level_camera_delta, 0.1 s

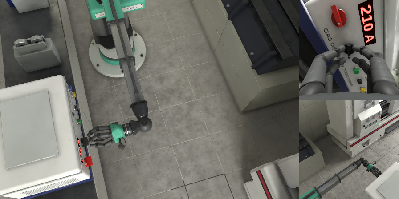R -256 1212 313, -96 2 -28, -9 -96 25, 17, tips 18 -17 147, 18 16 147, -18 16 146, -18 -15 147. Camera 2048, 0 92 39, 100 0 0

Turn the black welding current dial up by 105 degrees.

R531501509500500500522t500488500i500511500m500512501r500488500
